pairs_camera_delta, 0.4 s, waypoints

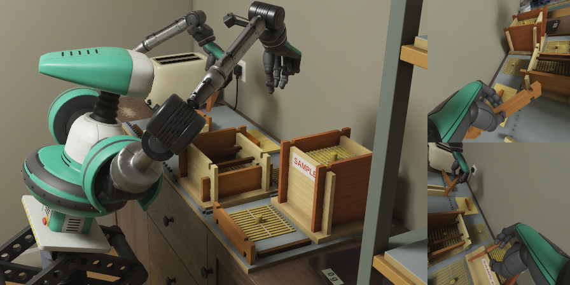R 153 -142 1441, 0 91 41, 49 -36 79, 31, tips 15 24 124, 24 70 125, 6 69 125, -10 40 66, -21 39 59. L 8 -184 1875, -17 95 28, -96 -22 17, 8, tips 15 -35 123, 21 -58 125, 6 -58 125, -10 -40 66, -21 -39 60. Base. Camera 842, 0 -91 -41

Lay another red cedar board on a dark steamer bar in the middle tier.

R: position x=+0 y=+0 z=+0 grip=+1 thumb thumb_x=+0 thumb_y=+0 thumb_z=+0 index index_x=+0 index_y=+0 index_z=+0 middle middle_x=+0 middle_y=+0 middle_z=+0 ring ring_x=+0 ring_y=+0 ring_z=-1 little little_x=+0 little_y=+0 little_z=+0 | L: position x=+27 y=+60 z=-135 rotation rx=-0.9 ry=+20.6 rz=+7.9 grip=-8 thumb thumb_x=+1 thumb_y=-10 thumb_z=-4 index index_x=+0 index_y=+7 index_z=-2 middle middle_x=+0 middle_y=+5 middle_z=-3 ring ring_x=+0 ring_y=+0 ring_z=-1 little little_x=+0 little_y=+0 little_z=+0 | base forward=+0 left=+0 turn_left=+0.0
